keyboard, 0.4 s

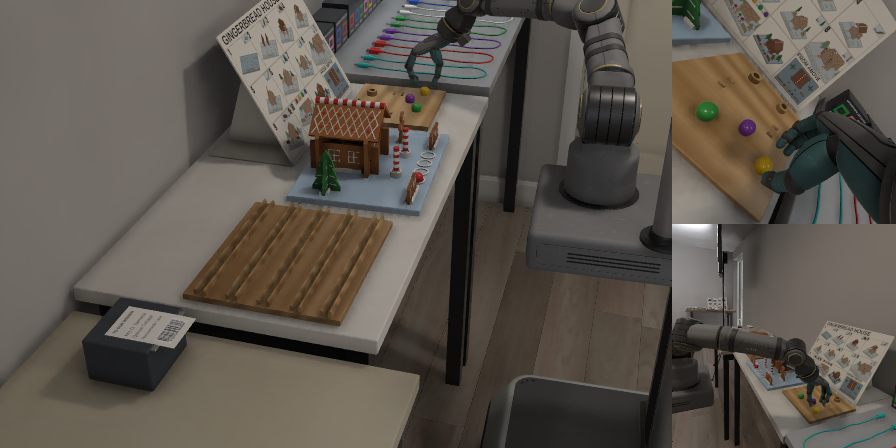R 190 843 2089, 0 100 0, -97 0 26, 32, tips 12 17 104, 18 61 105, 3 62 105. Base. Camera 1734, -1 51 86, 100 2 0

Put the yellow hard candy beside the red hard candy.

> a1 f19 x8 thumb 0 5 -1 index 0 -3 0 middle 0 -3 0
